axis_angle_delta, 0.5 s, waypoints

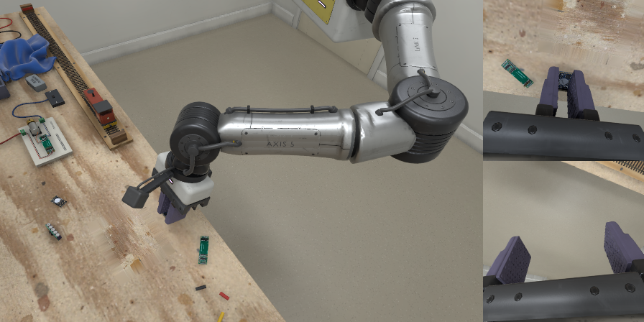R 620 -31 256, 0 4 -100, 70 -71 -2, 94. L 600 465 70, 31 9 -95, 30 -95 1, 15. Camera 645 783 588, -30 -57 -76, -93 37 9

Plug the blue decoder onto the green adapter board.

right position: 0.0 0.0 0.0
left position: -3.3 4.0 -1.4; rotation: -0.35 0.03 0.94 38.5; gripper: 0.0
